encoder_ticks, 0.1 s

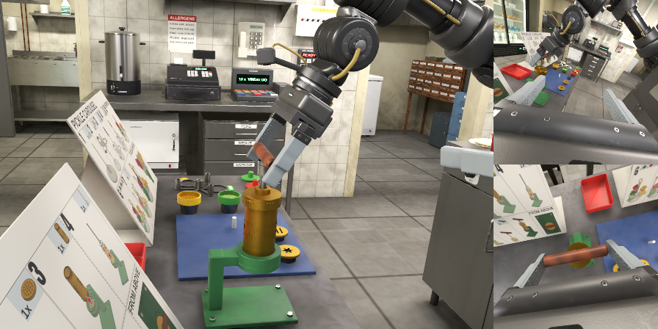R joints 120 16 -119 105 -66 -9 5, 613 -156 248, 51 -7 -86, -14 -99 0, 110. L joints 46 44 -29 127 -50 15 -97, 446 83 329, 7 -99 -15, -99 -8 8, 110. Torso joints 796. Camera 836 415 431, -31 -90 -29, -95 31 5
3409,2235,697,3247,1297,1951,2101,110,2576,2545,1720,3491,1477,2213,946,110,796

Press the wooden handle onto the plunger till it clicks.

3384,2227,706,3122,1291,2127,1996,110,2575,2546,1720,3490,1477,2214,946,110,796
